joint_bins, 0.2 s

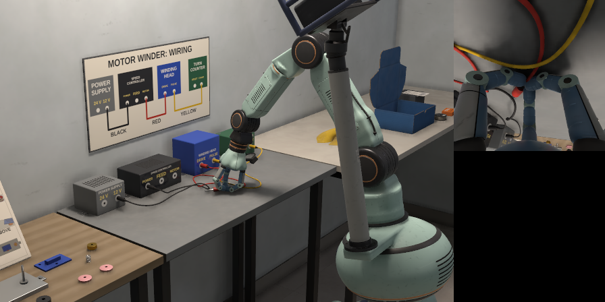R joints -4 17 115 21 27 -152, 459 73 803, 19 18 -96, -74 68 -2, 2, tips 0 -14 131, 0 1 131, -10 6 130. Torso joints 141. Base. Camera -852 1686 1616, 60 -74 -31, -78 -63 0

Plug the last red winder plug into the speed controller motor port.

131 122 131 128 131 126 0 128 125 130 131 130 132 124 130 131 128 128 128 128
